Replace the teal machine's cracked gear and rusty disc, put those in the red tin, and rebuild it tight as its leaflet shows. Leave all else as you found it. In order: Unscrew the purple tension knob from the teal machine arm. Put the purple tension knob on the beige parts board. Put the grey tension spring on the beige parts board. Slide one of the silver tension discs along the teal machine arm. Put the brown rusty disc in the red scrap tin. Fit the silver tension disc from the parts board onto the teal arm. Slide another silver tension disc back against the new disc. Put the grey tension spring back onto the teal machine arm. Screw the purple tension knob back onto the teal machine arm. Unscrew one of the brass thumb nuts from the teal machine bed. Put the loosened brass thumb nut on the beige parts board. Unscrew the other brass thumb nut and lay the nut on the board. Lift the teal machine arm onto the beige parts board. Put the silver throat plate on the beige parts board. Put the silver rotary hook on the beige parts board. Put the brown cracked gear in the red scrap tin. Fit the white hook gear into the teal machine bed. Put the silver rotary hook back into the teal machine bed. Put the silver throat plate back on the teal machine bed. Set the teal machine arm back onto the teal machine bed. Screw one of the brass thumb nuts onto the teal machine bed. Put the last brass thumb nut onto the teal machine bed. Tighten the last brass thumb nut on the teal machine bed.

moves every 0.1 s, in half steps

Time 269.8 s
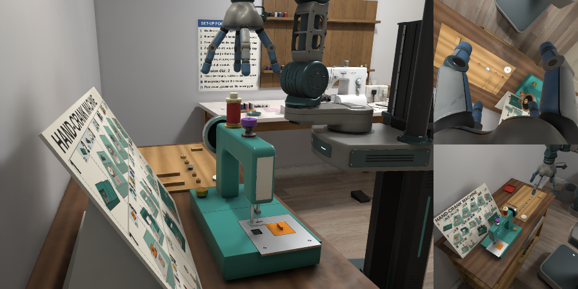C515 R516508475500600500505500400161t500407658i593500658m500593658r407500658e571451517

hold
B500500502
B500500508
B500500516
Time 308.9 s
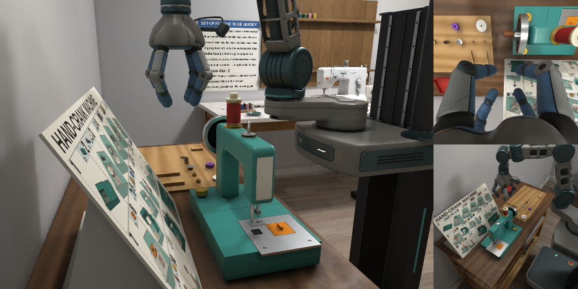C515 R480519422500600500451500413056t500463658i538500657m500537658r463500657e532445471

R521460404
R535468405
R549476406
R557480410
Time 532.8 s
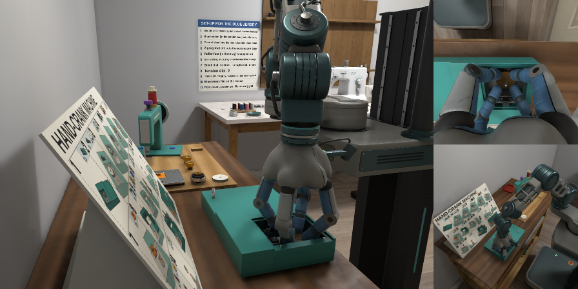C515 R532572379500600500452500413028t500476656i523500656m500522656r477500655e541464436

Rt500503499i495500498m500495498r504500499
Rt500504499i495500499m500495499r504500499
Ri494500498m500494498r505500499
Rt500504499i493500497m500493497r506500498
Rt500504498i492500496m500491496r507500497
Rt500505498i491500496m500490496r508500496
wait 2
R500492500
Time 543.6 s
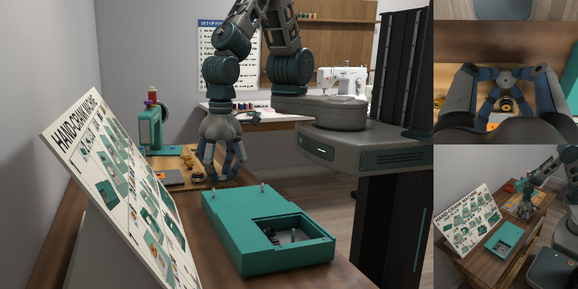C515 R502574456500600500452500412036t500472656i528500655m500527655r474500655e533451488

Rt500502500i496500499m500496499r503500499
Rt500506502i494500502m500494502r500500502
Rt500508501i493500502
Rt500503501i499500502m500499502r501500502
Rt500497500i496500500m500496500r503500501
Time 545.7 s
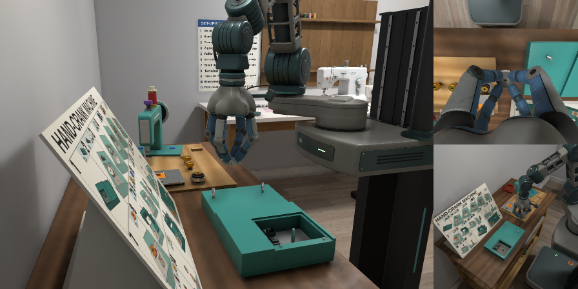C515 R508556440500600500452500412022t500479657i520500657m500520656r479500656e540446488

R541500400
R541500397
R541502397
R543500399
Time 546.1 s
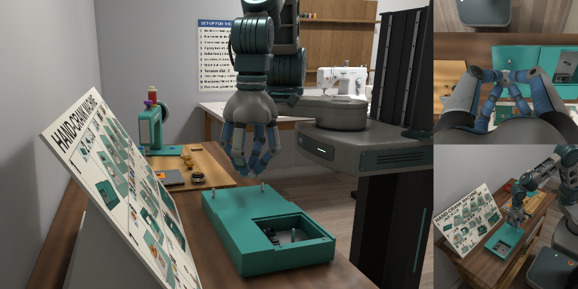C515 R517556419500600500452500412022t500479657i520500657m500520656r479500656e539449473

R540500398
R540500398
R540500398
R543500399
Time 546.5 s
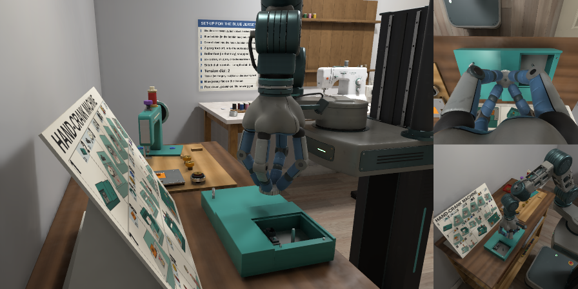C515 R526556394500600500452500413022t500479657i520500657m500520656r479500656e539453456

R541502403e510532426
R532514420
R521528448
R509538474
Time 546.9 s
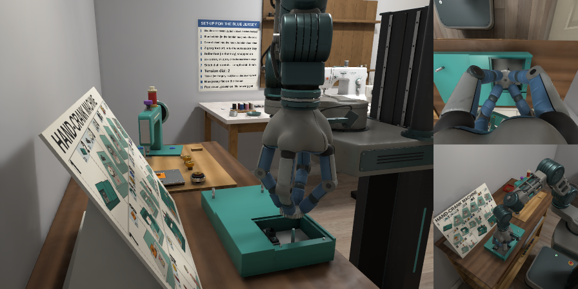C515 R532560379500600501452500412022t500479657i520500657m500520656r479500656e541459442

R502540490
R500526500
hold
hold
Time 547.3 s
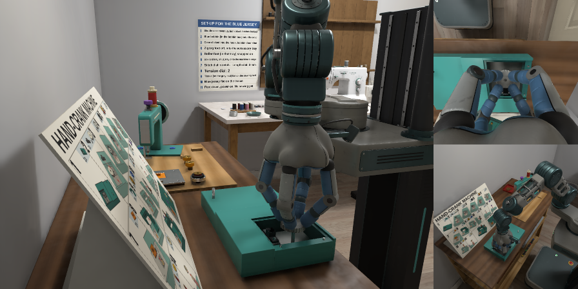C515 R532564379500600500452500412022t500479657i520500657m500520656r479500656e541462440

hold
R498500501
R500504500
R500510500
R500512500
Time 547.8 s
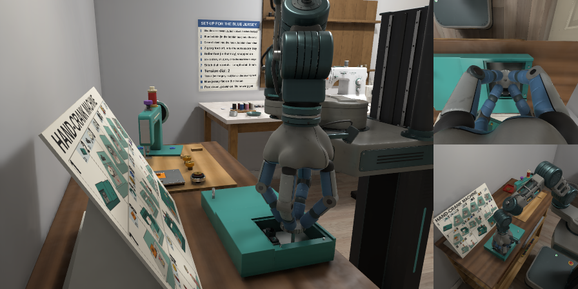C515 R532565379500600500452500412022t500479657i520500657m500520656r479500656e541462439

R500512500
R498512501
R498496501
hold
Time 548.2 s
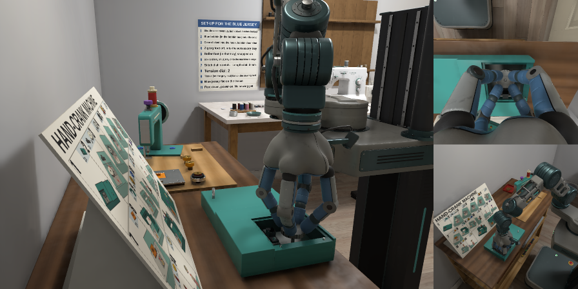C515 R533567379500600500452500412022t500479657i520500657m500520656r479500656e541462439

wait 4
R496502501
hold
hold
R494502500
R496502498
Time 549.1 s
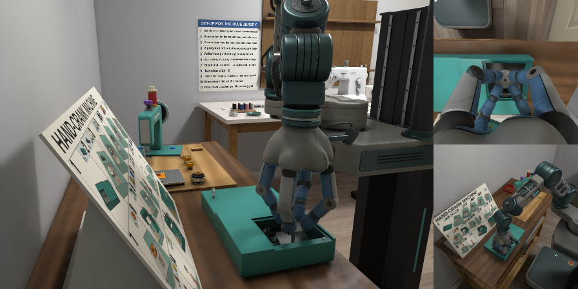C515 R533566379500600500452500412022t500479657i520500657m500520656r479500656e541462439

hold
R499502498
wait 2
R500502500
hold
R500502503
hold
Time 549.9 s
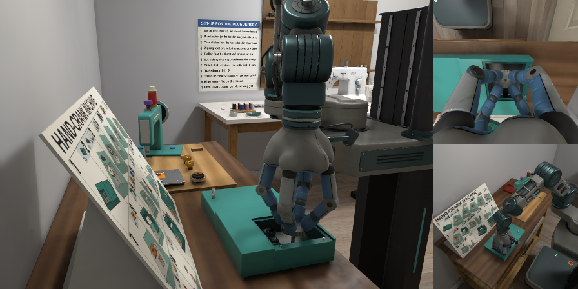C515 R533566379500600500452500412022t500479657i520500657m500520656r479500656e541462439

hold
R497500503
hold
hold
R497500500
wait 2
R497502500
R497506500
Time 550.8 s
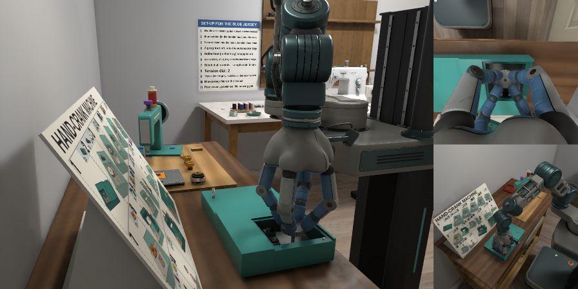C515 R533566379500600500452500412022t500479657i520500657m500520656r479500656e541462439

R498510501
R498512501
R497512500
R497512500
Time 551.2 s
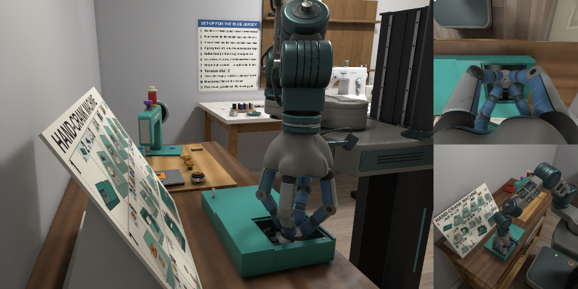C515 R533569379500600500452500412022t500479657i520500657m500520656r479500656e541463438

R497512500
R498514501
R498514501
R498512501
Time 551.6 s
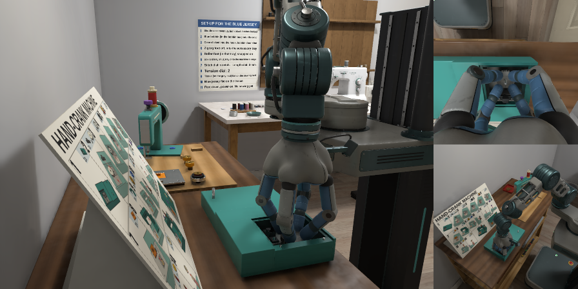C515 R533571379500600500452500412022t500479657i520500657m500520656r479500656e541464437

R497510500
R497508500
R500500500
R498500501
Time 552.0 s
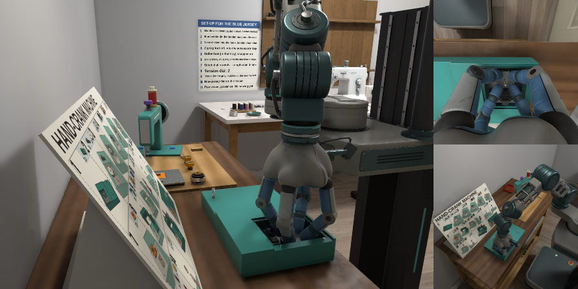C515 R533572379500600500452500412022t500479657i520500657m500520656r479500656e541465436

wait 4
Rr512500494
Rt500506497i490500495m500490495r509500495
Rt500499499i499500498m500499498r501500498
Rt500494501i507500501m500507501r494500501
Rt500492501i509500501m500508501r493500501
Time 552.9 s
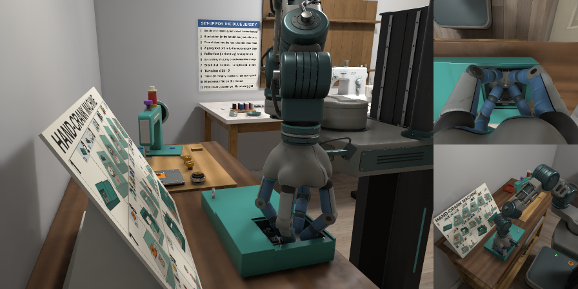C515 R532572379500600500452500412024t500478656i521500656m500521656r478500656e541465437

Ri509500502m500508502r493500502
R500500500i506500501
Ri502500500
hold
Ri499500500
R500498500t500501500
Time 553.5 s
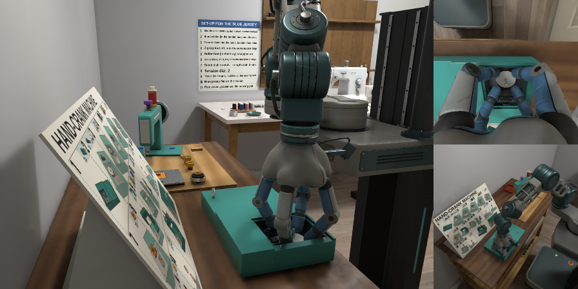C515 R532572379500600500452500412039t500471657i529500657m500528658r472500657e541465437

R500484500
R500464500
R500442503
R496430508t500496500i503500500m500503500r496500500
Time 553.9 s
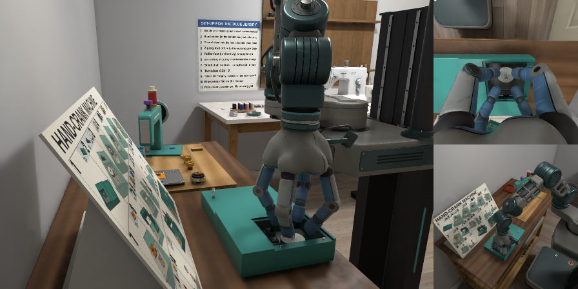C515 R532565379500600500452500412038t500472657i529500658m500529658r472500657e541461440

R482440528t500489500i511500500m500511500r489500500
R467462551
R454482573
R446494585
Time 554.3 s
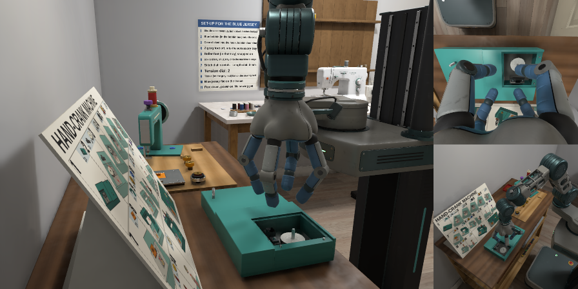C515 R528556386500600499452499412057t500462657i537500658m500537658r463500658e539455450

R441498592t500499500
R443500593
R443500593
R443500593
